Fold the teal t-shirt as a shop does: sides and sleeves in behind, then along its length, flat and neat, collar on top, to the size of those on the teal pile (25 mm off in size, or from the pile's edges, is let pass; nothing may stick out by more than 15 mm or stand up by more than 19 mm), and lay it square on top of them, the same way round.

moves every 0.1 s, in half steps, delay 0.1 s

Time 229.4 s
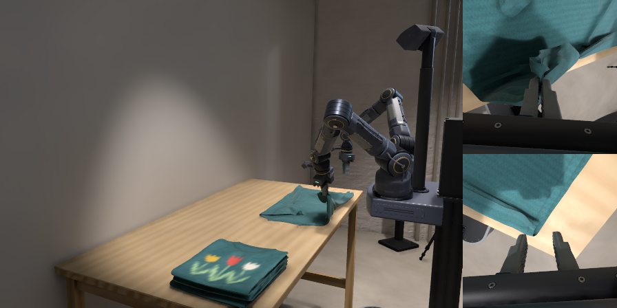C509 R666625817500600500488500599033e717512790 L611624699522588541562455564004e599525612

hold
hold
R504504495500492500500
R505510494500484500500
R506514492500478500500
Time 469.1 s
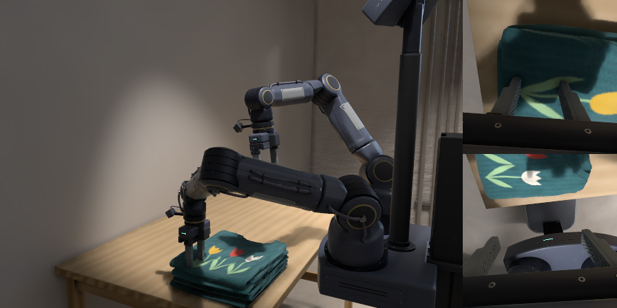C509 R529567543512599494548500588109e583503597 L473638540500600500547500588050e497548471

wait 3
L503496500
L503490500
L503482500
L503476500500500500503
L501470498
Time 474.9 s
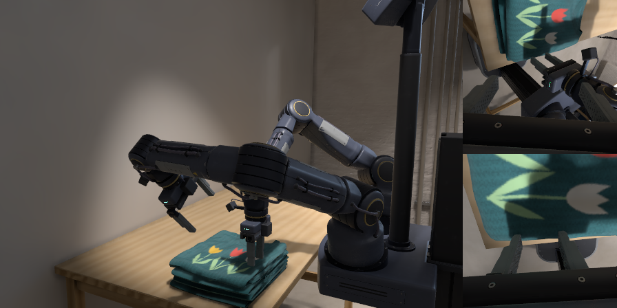C509 R519630523500600500548499588048e554525576 L483584501552575541537437568109e517540432

R500520500500500500497
R502518501500500500497
R502516501
R502514501
R502514501
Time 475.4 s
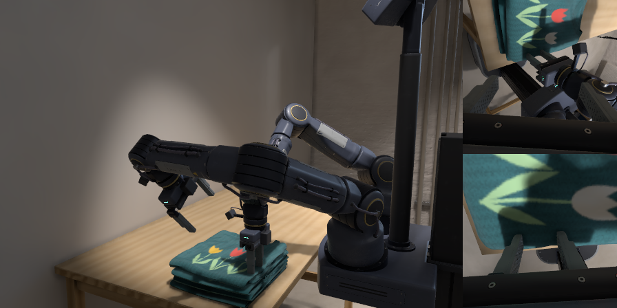C509 R519635523500600500548499588045e552528574 L483584501552575541537437568109e517540432

R502514501
R502512501
R502510501
R502506501
R504504501
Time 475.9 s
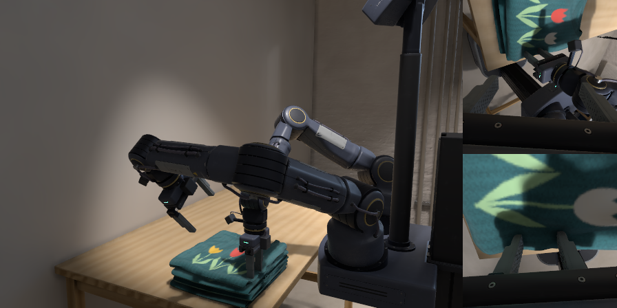C509 R519638523500600500548499588045e551529574 L483584501552575541537437568109e517540432

hold
hold
R502500501
R502496501e498504506
R503490502e500500510
R504482501
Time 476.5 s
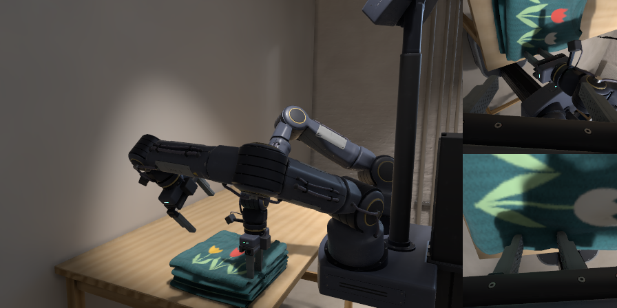C509 R519638523500600500548499588045e551529574 L483584501552575541537437568109e517540432

R504474501499500502503
R506470505
R508468512500500500505
R511470519
R514474524500500500504
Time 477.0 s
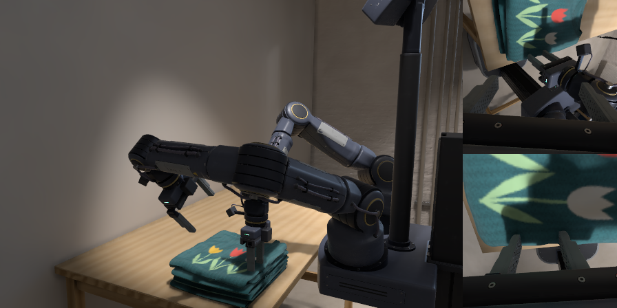C509 R520631524500600500547500588050e554525576 L483584501552575542537437568109e517540432

R518480532
R523484539500500500505
R527490547
R530492552500500500505
R530494555e522486543
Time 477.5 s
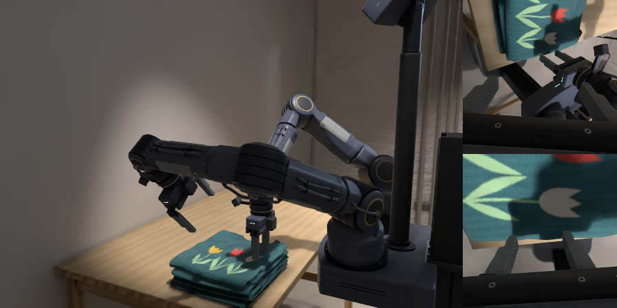C509 R525627534500600500548500588064e560518586 L483584501552575542537437568109e517540432

R530496555500500500505
R530500555
R530502552500500500504
R528504551
R527504547500500500503
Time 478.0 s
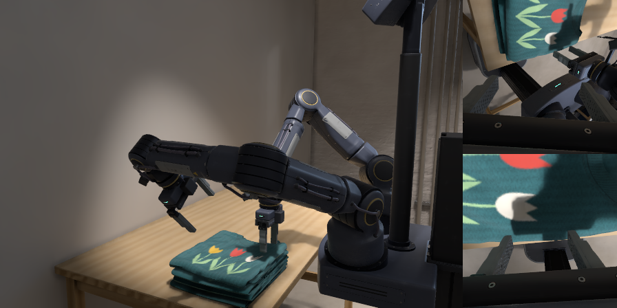C509 R532627547500600500548500588073e566515594 L483584502552575542537437568109e517540432

R523506542
R521508535
R517514529
R514518521
R508520512e489514507
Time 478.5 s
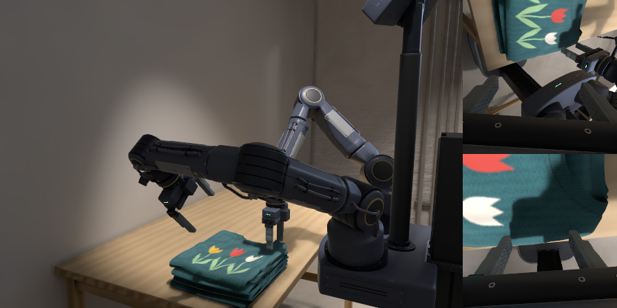C509 R537629557500600500547500588076e570513600 L483584501552575541537437568109e517540432

R503518505500500500503
R502518501
R502518501
R500516500
R502514501502500501497
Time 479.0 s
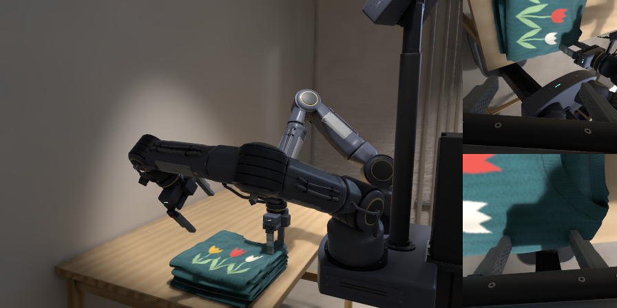C509 R538634559500600500548500588079e568516600 L483584501552575541537437568109e517540432

R502514501
R502512501500500500500
R502510501500500500490
R502506501
R502504501500500500510
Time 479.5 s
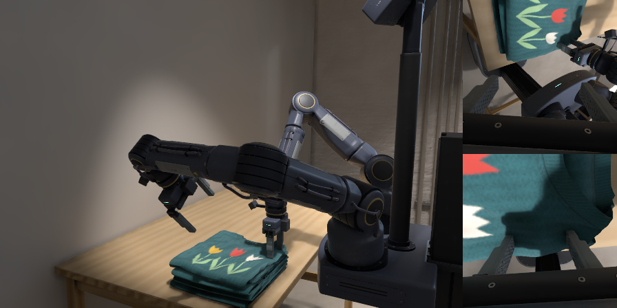C509 R538638559500600500547500588068e565518599 L483584502552575541537437568109e517540432

hold
hold
hold
hold
hold
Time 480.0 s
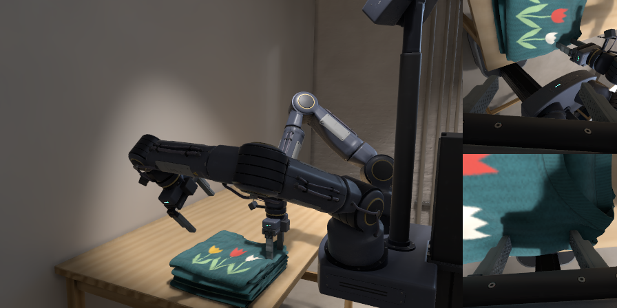C509 R537638559500600500547500588078e565518599 L483584501552575541537437568109e517540432

hold
R503496500
R503490500
R504482501
R504474501
R502466501
R502460501498500499504
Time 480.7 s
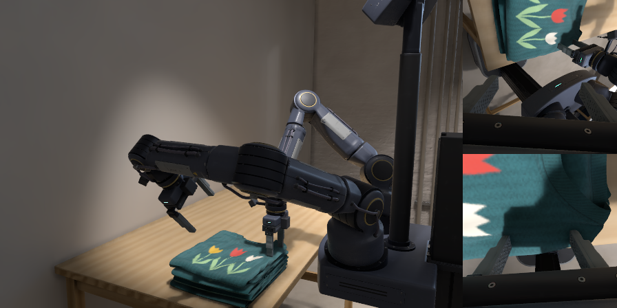C509 R538635559500600500548500588078e567516600 L483584502552575541537437568109e517540432

R503452502
R504444501497500500507
R503438502497500500500e541480522
R503434502496500499505
R505428504494500498500
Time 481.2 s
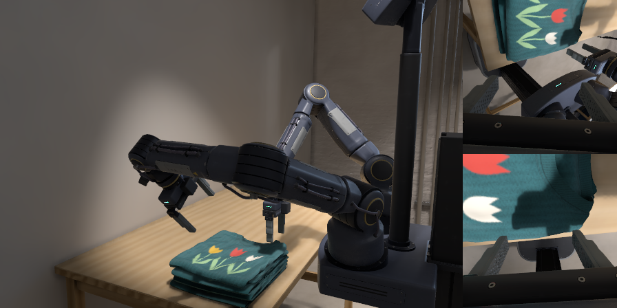C509 R538620559500600498548501588090e579509605 L483584501552575541537437568109e517541432

R506422505494500498505
R509422505494500498500
R509420505493500499504
R509420505493500499500
R510418503491500498504
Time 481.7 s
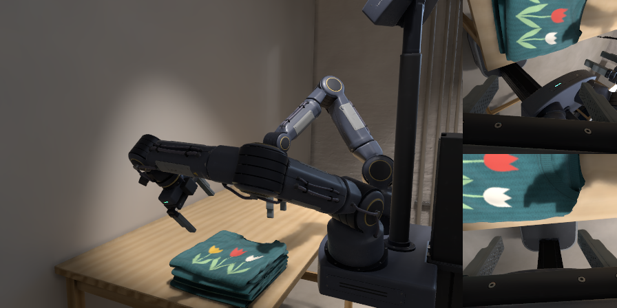C509 R539601560501600493548505588099e590503608 L483584501552575541537437568109e517541432

R507422501491500498500
R506422499490498500503e537488509
R506426499490498500500e532490508
R506430499492500501500e532492502
R507438498493500499500
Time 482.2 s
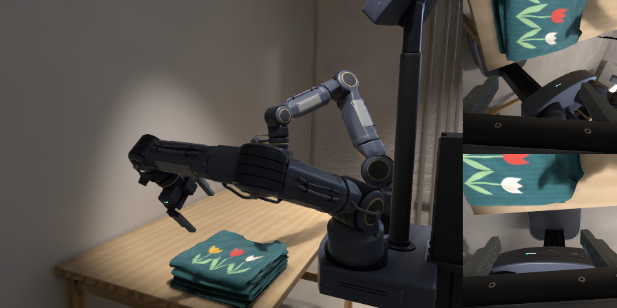C509 R540578560502599484547513587106e604498609 L483584502552575541537437568109e517540432

R507442498493500499504
R506450499492500501500
R506458499492500501500
R504474501
hold
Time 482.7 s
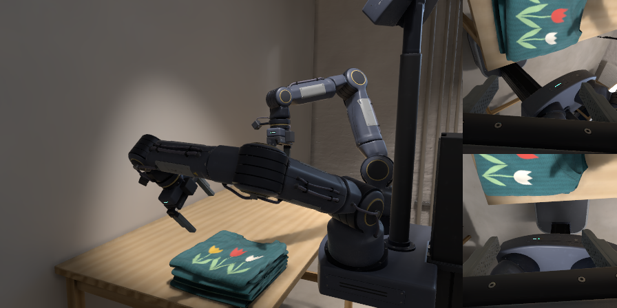C509 R541565559502597477547519586110e609497608 L483584502552575541537437568109e517541432

hold
hold
L503506512498500503500
L503516525495498506500
L502520535492498507500
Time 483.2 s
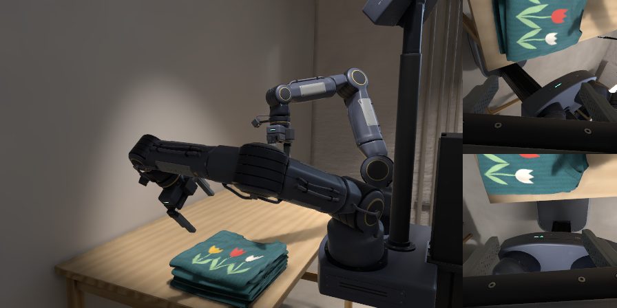C509 R541565559502597477547519586110e609497608 L483584502551576541537438569109e516540432

L502522540492498507500
L500524541493498509500e483506517
L502526545493496509500
L501528550491496511500
L500530551491496511500
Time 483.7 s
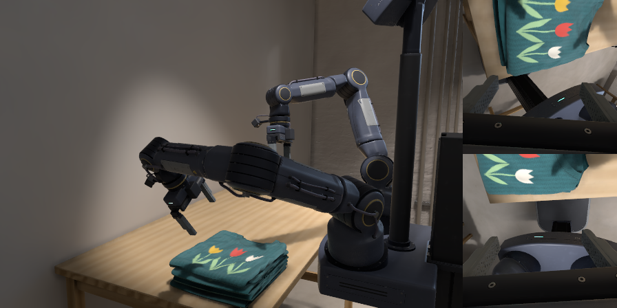C509 R541565559502597477547519586110e609497608 L482591513545582537540445574109e513541437

L499530556490496512500
L499532558490496512500
L501532562490498512500
L502530561492498514500e475506544
L501530562490498515500
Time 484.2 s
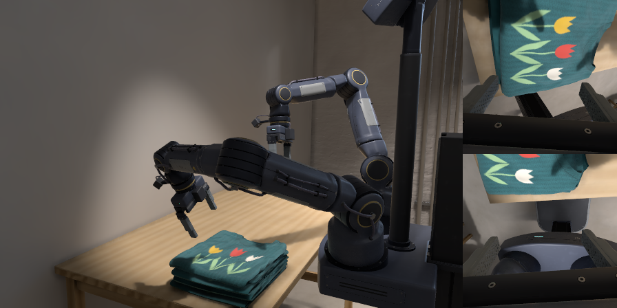C509 R541565560502597478547519586110e609497608 L482600527535589530542456579109e507540447

L500530564489496514500
L501528570489496514500
L499526568492498514500
L501524570492498514500e480508566
L502524571490498515500
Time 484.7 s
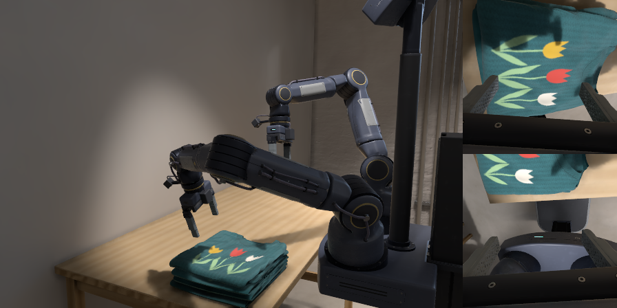C509 R541565560502597477547519586110e609497608 L482608545523595522545470584109e501540462

L502522571490498515500
L501520570492498514500
L502522565490498512500
L502524561490498512500
L503526557493500512500e496518569
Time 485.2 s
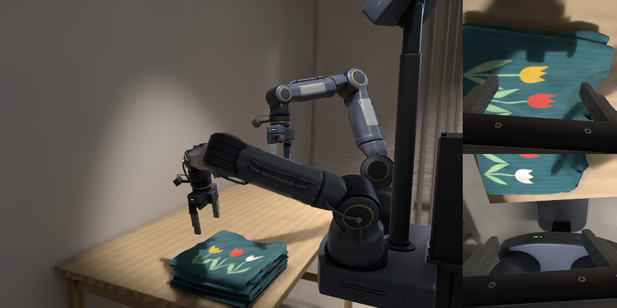C509 R541565560502597477547519586110e609497608 L481615565510599512547485587109e498542487

L504526552493500512500
L503526544494500511500
L506528541494500511500
L505532535495500509500
L505534529495500509500
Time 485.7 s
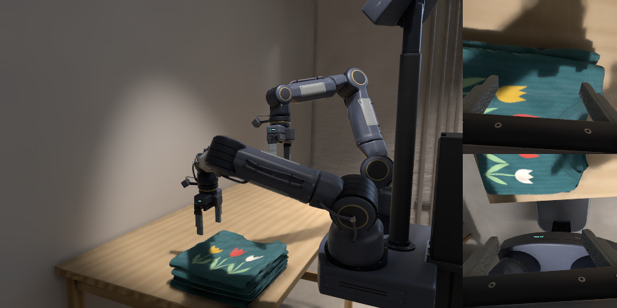C509 R541565560502597477547519586110e609497608 L482622577501600506547494588109e499545499

L504532524497500507500
L505528519497500507500
L504524508
L503520502
L501518498e496516502
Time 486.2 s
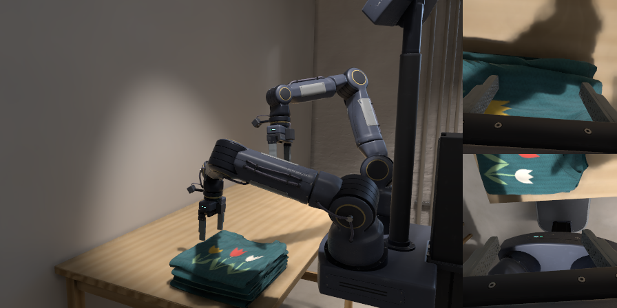C509 R541565560502597477547519586110e609497608 L483631583495600502548500588109e500549508

L501518498e496518502
L502518497e496516502
L502516497
L504514498
L504514498
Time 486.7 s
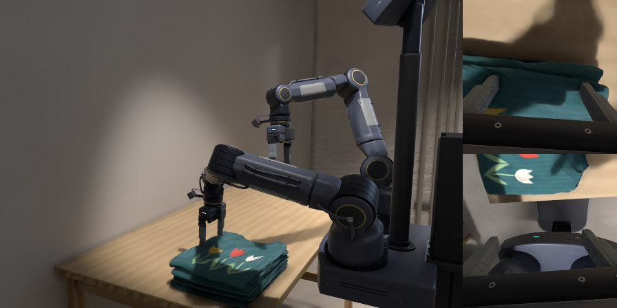C509 R541565560502597477547519586110e609497608 L483636583495600503548500588109e499552508

L501512498
L501508498
hold
hold
hold
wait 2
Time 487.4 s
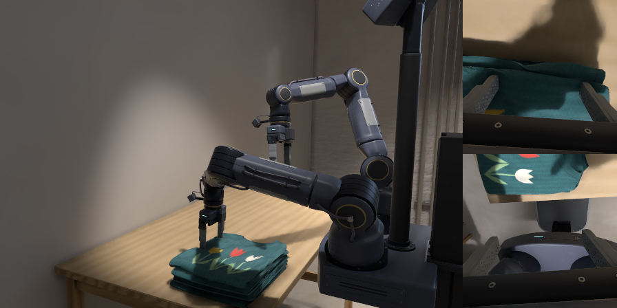C509 R541565560502597477547519586110e609497608 L483638583495600503548500588109e499553508

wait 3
L502498497
L502492497
L501484498
L501476498
L499472494500498500500
L498470490500496500495
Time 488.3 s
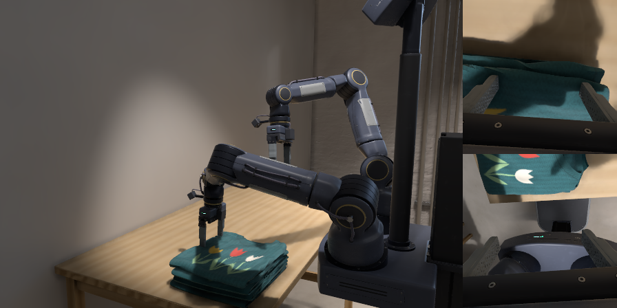C509 R541565560502597477547519586110e609497608 L483635583495600503548500588109e500551508

L495470483498494499496
L493472479498492499491
L490480474500490500500
L486486466500488500488e494494472
L483490458500486497500e492498468
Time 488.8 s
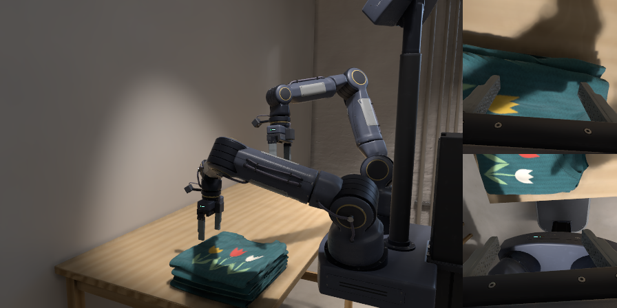C509 R541565560502597477547519586110e609497608 L481628578495600502542500591105e500546504

L481492454500484497480e494494462
L480492451498482499500e496492463
L480494448498482499492
L479496450500482497500
L479500450500482497493
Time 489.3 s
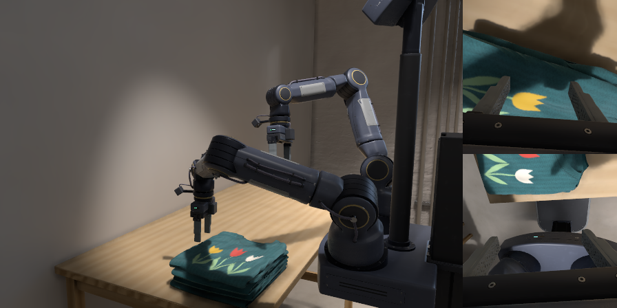C509 R541565560502597477547519586110e609497608 L475626565497600501526500596077e498543492

L480500451498482499500
L480502451498482499493
L481504454501484498500
L483506458501486498496e497506469
L488506464498488499500
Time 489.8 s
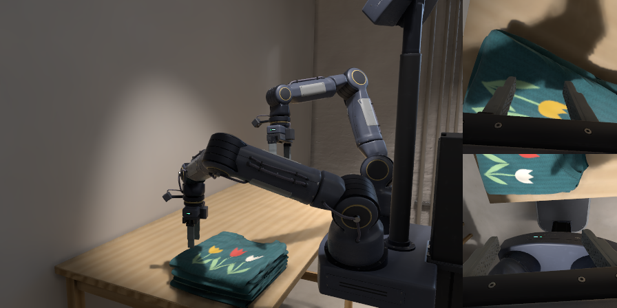C509 R541565560502597477547519586110e609497608 L470627553499600500512500599063e498542485

L488508470498490499497
L490512474500490500500
L492516481500492500500
L498518490
L502518497
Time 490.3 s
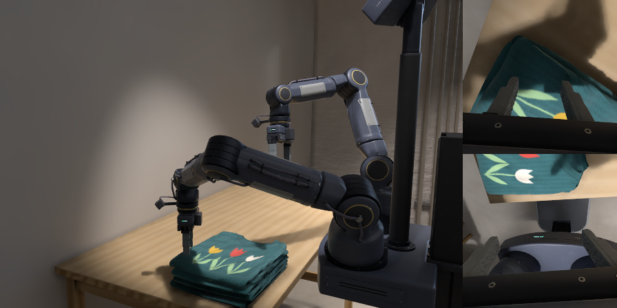C509 R541565560502597477547519586110e609497608 L466631546500600500502500600056e498543480

L504518498
L503516500
L503516500
L503514500
L503512500
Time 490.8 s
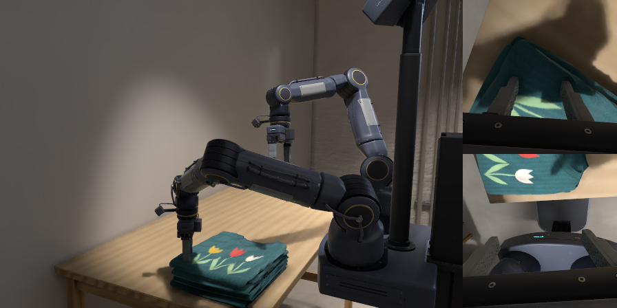C509 R541565560502597477547519586110e609497608 L466635545500600500502500600056e497545480

L503512500
L503510500
L501506498
L501504498
hold
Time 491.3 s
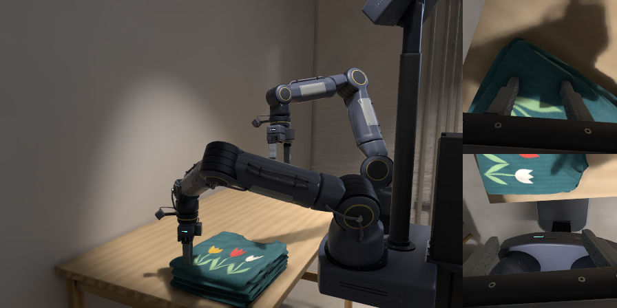C509 R541565560502597477547519586110e609497608 L466638545500600500502500600056e497546481

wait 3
L503496500
L503490500e499504494
L503482500e501500493
L502476497500500500503e502492497
L501468496503502500500
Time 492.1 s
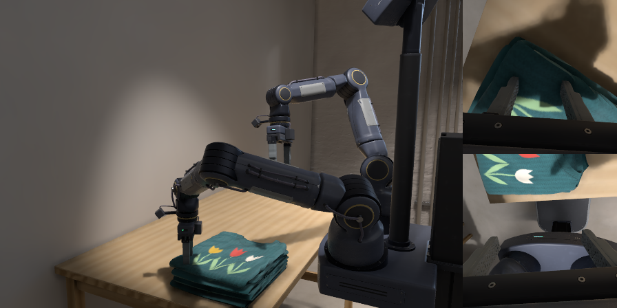C509 R541565560502597477547519586110e609497608 L466636545500600500502500600056e497546479

L502464494506506499507
L502460491507508498500
L502456488508508496505
L503452484511508496500
L503450480511510496506
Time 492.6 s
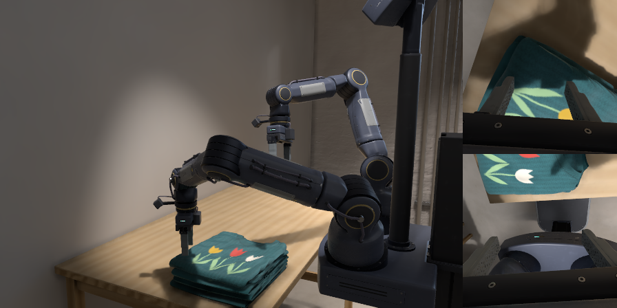C509 R541565560502597477547519586110e609497608 L466627544501600505507495600068e499542475

L506450474512512494500
L509450469516514493506e514492444
L513450462517514491500e518496435
L515450456519514489506
L518450453519514489500
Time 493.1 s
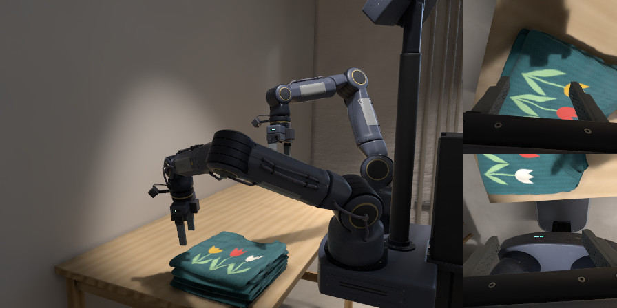C509 R541565560502597477547519586110e609497608 L468612535509598519519480596085e504537457

L520448452520514488505
L522448451518516487500
L519446451516516487505
L519448454514516488500e518504461
L519450457514514488504e518504465
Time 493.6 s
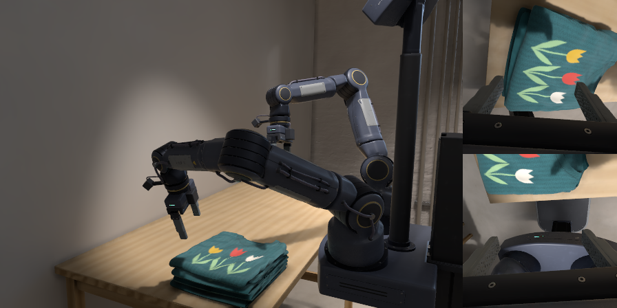C509 R541565560502597477547519586110e609497608 L472600523522592532527463589096e510535446

L521448455513514487500e515504471
L519450457510514488503
L520454459509514489500
L520454462509514489503
L519456464509512489500
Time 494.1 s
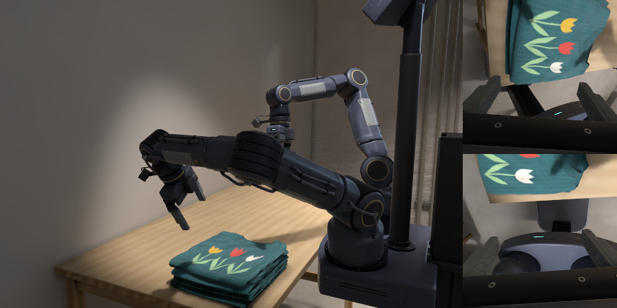C509 R541565560502597477547519586110e609497608 L477587511536585538534450580103e515535438

L518460465507510491503
L518464468506510492500
L518466471505510491500
L517470473503510493500
L515476478504508495500e502504494
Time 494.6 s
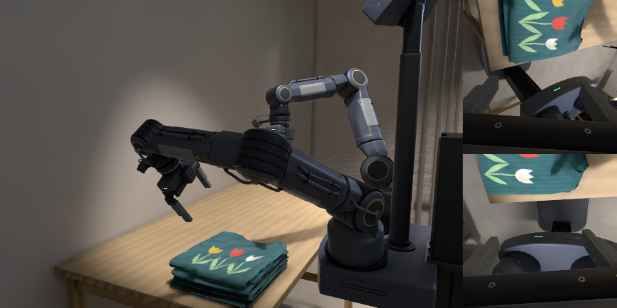C509 R541565559502597477547519586110e609497608 L481576501548579539537441572109e518534435

L510484488502504497500e499506494
hold
hold
hold
L495502506498506503500
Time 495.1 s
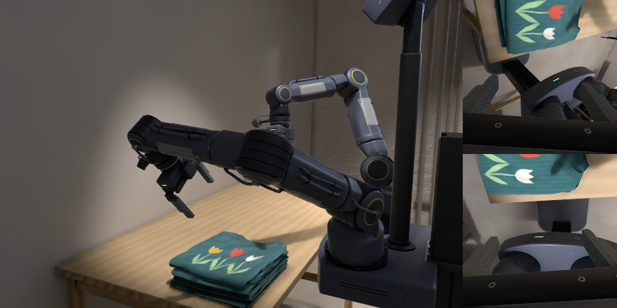C509 R541565559502597477547519586110e609497609 L482574499550577539538440570109e519535434

L486506512495512506500
L481508518494518508500
L479508519494520508500
L477510520494522511500
L475512521494522511500e476494550
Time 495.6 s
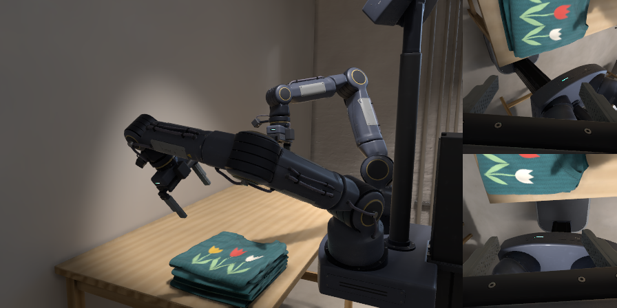C509 R541565560502597477547519586110e609497609 L478575502551581530549444567109e513536440

L474512526496524512500e478484557
R504498501 L473512527496526515500e481486556
L472512529495528516500e479490558
L473514530496528515500e483492556
L472514532497528516500
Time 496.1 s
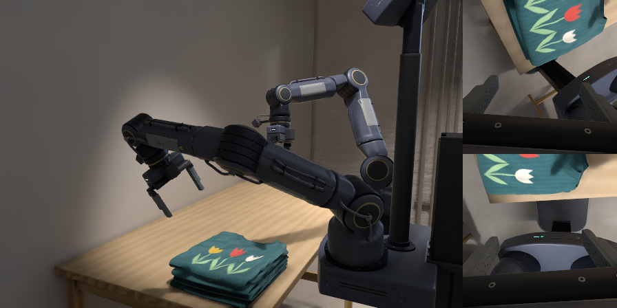C509 R541565560502597478547519586110e609497608 L469579509546588514571455554109e506533457

L472516532499530517500
L474516533499532517500e488498550
L474516533499532517500
L475514534502532517500
L476518537503532518500
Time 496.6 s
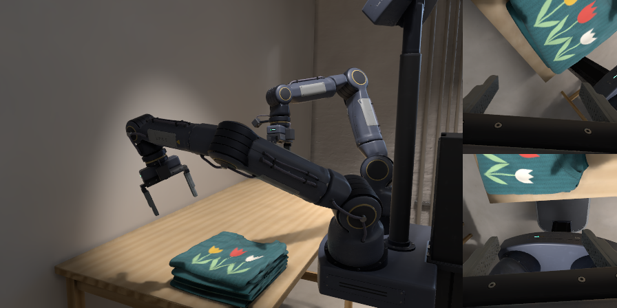C509 R541565560502597478547519586110e609497608 L462584517536593502588466534109e503533468

L478518537505532517500
L480518538505532517500
L480516538506532515500
L483516537506532515500
L486516540507532513500
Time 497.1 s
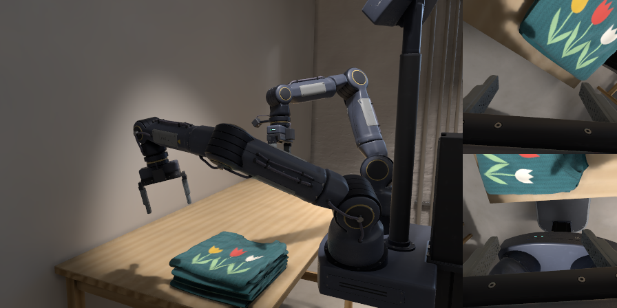C509 R541565560502597477547519586110e609497608 L456589527522598498597478505109e501536475

L487514541507530513496
L489514540508528512500
L490514538510528510494
L491514537510526510500
L494514536510524510500
